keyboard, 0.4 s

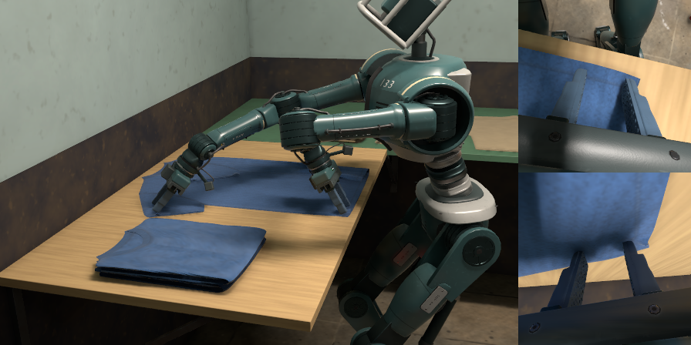R -306 671 1688, -64 76 -11, 18 1 -98, 39. L 211 671 1640, 47 87 -15, -30 0 -95, 38. Base. Camera 1489, -1 33 94, 100 3 0

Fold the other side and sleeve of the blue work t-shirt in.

R> a1 f4 w5 x11 L> d2 f1 w5 x11
